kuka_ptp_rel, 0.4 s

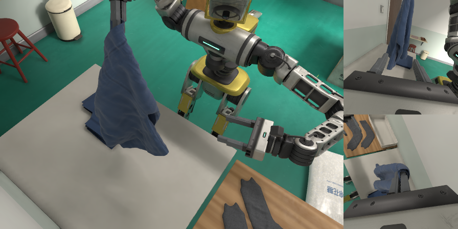R joints 159 20 -124 63 -32 74 -49, 482 -83 647, 55 40 -73, 84 -20 51, 3. L joints 63 81 -48 102 -19 63 -68, 422 241 417, 20 -97 -15, -98 -20 0, 67. Torso joints 418. Base. Camera 835 340 1052, -46 -33 -82, -60 80 2

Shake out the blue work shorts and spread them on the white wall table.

R: GRIP(0.0)
